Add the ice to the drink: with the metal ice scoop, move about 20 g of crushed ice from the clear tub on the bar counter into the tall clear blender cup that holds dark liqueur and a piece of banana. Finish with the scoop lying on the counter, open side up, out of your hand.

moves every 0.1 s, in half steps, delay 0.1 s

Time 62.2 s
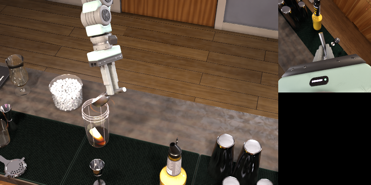C544 R479761517522582447431474432014e485700606

R479506513482500469500
R477498516480500467500e444508534
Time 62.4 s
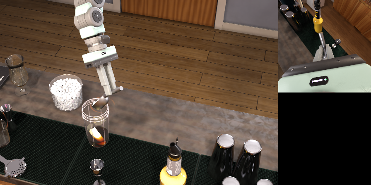C544 R477762518530576442429477433014e481702609

R475492516480500469500e442508530
R475490516480500469500e442514530
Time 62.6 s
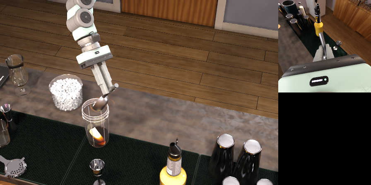C544 R475762519539567437427481435014e475704613

R471490516480500469500
R473494520480500467500
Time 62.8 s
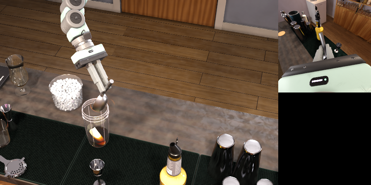C544 R472761521546558432425485436014e469705616

R471490518480500467500
R471494518480498467500
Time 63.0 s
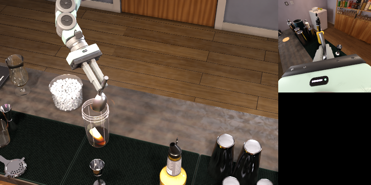C544 R469760523552547428423489437014e463708619

R469494520478498469500
R469498522480498469500
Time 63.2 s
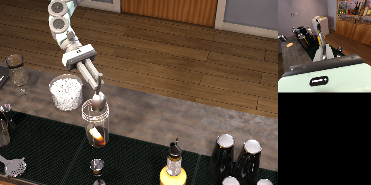C544 R466759524557535426422493438014e456712621

R471498520480500469500
R473498518482500471500
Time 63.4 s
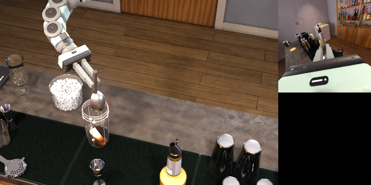C544 R462759526560524423422498438014e450718623

R481502515486500477500
R487500511489498485500
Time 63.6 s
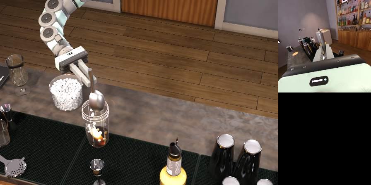C544 R460759528561513422421502438014e445725626

R494502506
hold
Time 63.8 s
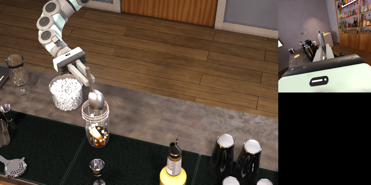C544 R459759529563508422422503437014e441730628

hold
hold
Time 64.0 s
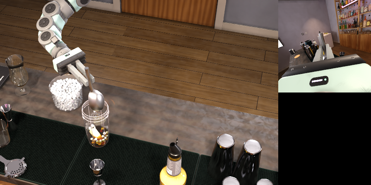C544 R459759529563507422422503437014e441731628

hold
hold
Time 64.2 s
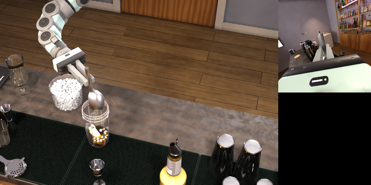C544 R459759529563507422422503437014e441731628

R500500498500500498500
hold
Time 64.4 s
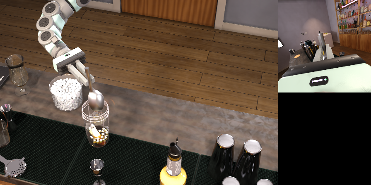C544 R459759529563507422422503437014e441731628

hold
R504492498502502504500
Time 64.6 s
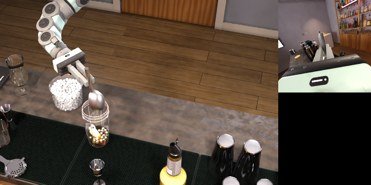C544 R459759529563507422422504437014e440732628

R510484493507502510500
R521474487511500517500
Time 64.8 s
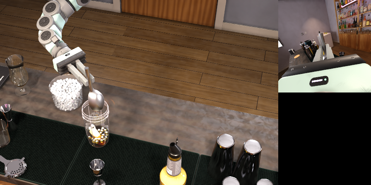C544 R459758529562509422421503438014e441730628

R527470486516498525500
R539466487516496531500
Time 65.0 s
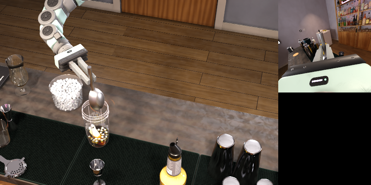C544 R461756528561517422421500438014e445723626

R548476493514494533500
R556488500512492533500
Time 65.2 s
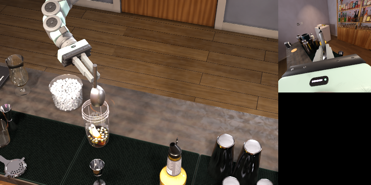C544 R465752527559528425423494437014e451714624

R563502508510488533500
R557506510506488530500
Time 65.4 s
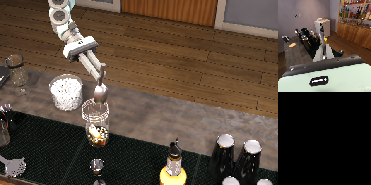C544 R471751527558538428426488434014e458709623

R541508509504492522500
R529508508503494518500
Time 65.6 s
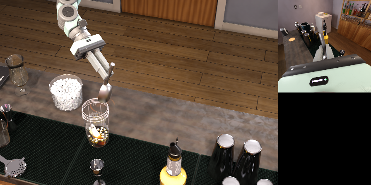C544 R476752528556545431430481431014e466707623

R522504506501494516500
R532504506501492516500e511574517
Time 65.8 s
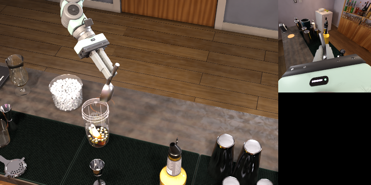C544 R479752529554549432433477430014e470707623

R545510511504490524500e504594530
R570522521506484532500e500592530
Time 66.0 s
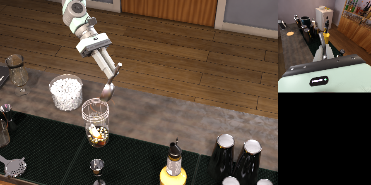C544 R479752529552553433435474429014e472710624

R596528527506480536500e504574526
R594536530506480536500e505556520
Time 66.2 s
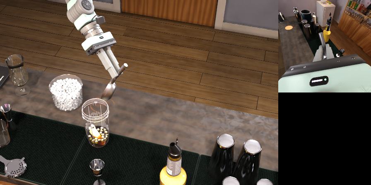C544 R485754531548560436441468425014e471718627

R574542527504482534500e507542508
R556544522504484532500e510536497
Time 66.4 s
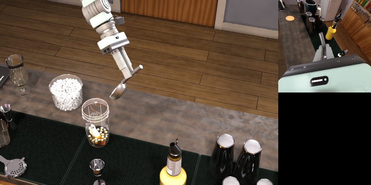C544 R495758534544568441451462421014e473724629

R554554524506484532500e522534495
R552560523506484532500e536530498
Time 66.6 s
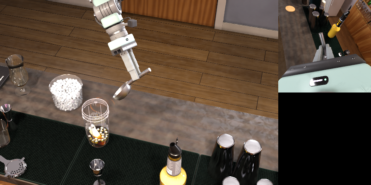C544 R501763537538574444461458418014e474728629

R550570523504486532500e544532501
R550582525504486532500e551534507
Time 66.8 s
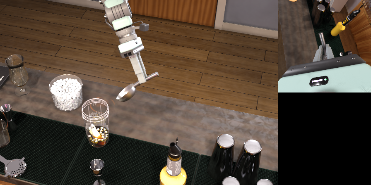C544 R507770539532579447471455415014e477731629

R550586527504486534500
R548586525506486534500
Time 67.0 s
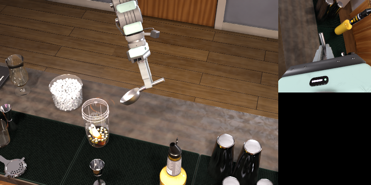C544 R512779542525583450481454414014e483735630

R544590529506488534500
R542588527504488534500
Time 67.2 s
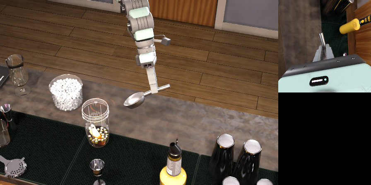C544 R517788545517586453491454412014e489739631

R542590531504486536500
R540588531504486536500
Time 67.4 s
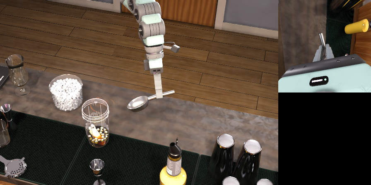C544 R521798548509589455501454411014e495744632

R538588531504488534500
R536590532506488534500
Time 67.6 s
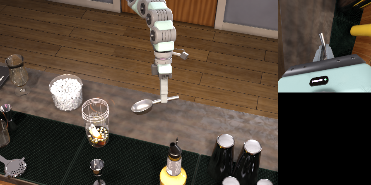C544 R525807551499590456511456411014e503749634

R534588532506488534500
R532578528504488530500
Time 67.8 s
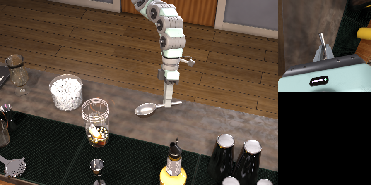C544 R529817555491590458520460410014e511754635

R524562522502490524500
R515546515501494518500
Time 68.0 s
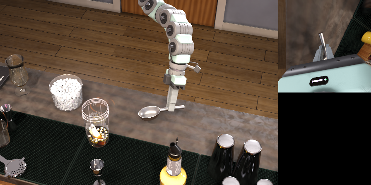C544 R532825558483589459528464411014e519758637

R511536511501496512500
R507532510501498508500
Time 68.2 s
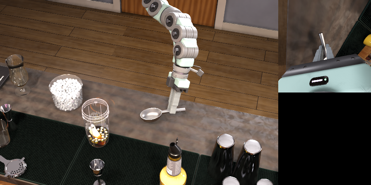C544 R533830559479588458532466412014e523761639

R502526506
R502518500
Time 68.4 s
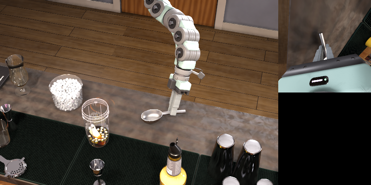C544 R533833560477588458533467412014e526763640

R502510500
hold
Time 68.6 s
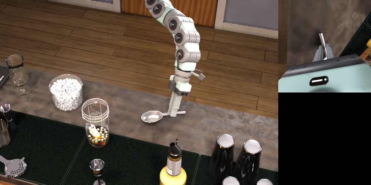C544 R534835560477588458533467412014e527764640

R500500500
hold
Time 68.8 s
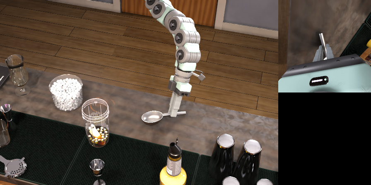C544 R534835560477588458533467412014e527764640

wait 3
R500498498
hold
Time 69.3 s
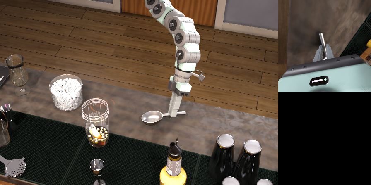C544 R534835560477588458533467412014e527764640

hold
hold
R500500500500500500515
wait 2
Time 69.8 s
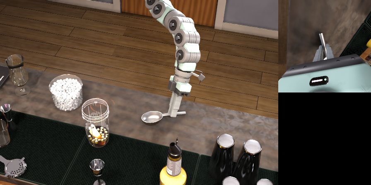C544 R534835560477588458533467412014e527764640

hold
hold
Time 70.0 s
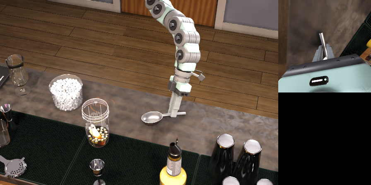C544 R534835560477588458533467412021e527764640

hold
R502498500
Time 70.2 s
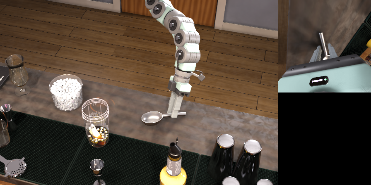C544 R534835560477588458533467412029e527764640

R502488502
R504476506500500500531
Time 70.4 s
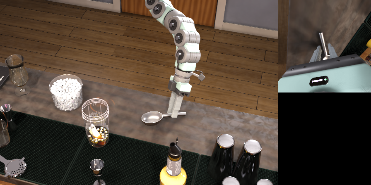C544 R534835560477588458533467412029e527764640

R507458512
R507444514e484468497
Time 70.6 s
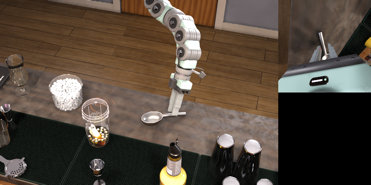C544 R535831560477588458533466412029e526763640

R503428512
R505420508
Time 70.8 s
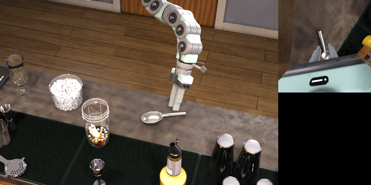C544 R535824562478588457534466412036e524760641

R502426506
R502438502
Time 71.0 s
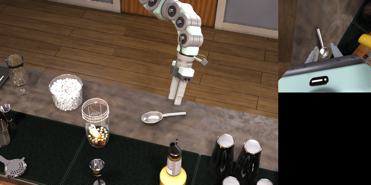C544 R536816563477588457534466412054e522756640

R500456500
R498474502502500502500
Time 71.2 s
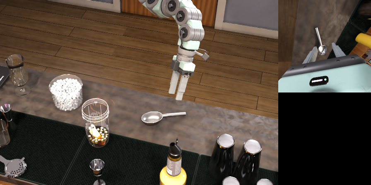C544 R536809563478588457534466412060e521753639

R496490502
hold
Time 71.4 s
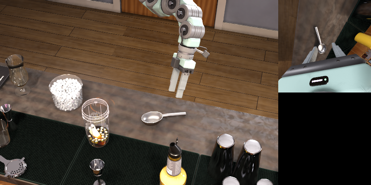C544 R536807563477588458534467412060e521751638

hold
hold
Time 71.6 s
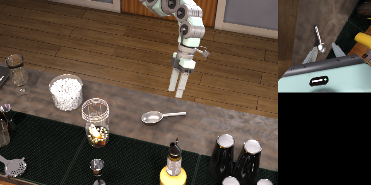C544 R536807563477588458534467412060e521751638

hold
hold
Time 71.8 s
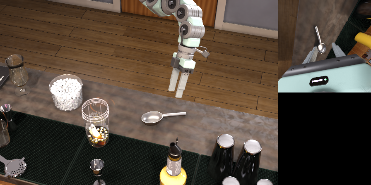C544 R536807563477588458534467412060e521751638

hold
hold
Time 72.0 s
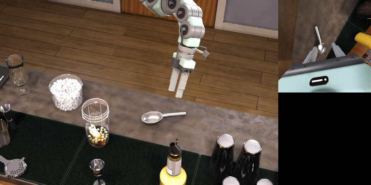C544 R536807563477588458534467412060e521751638

hold
hold
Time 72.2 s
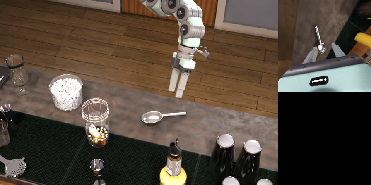C544 R536807563477588458534467412060e521751638

done
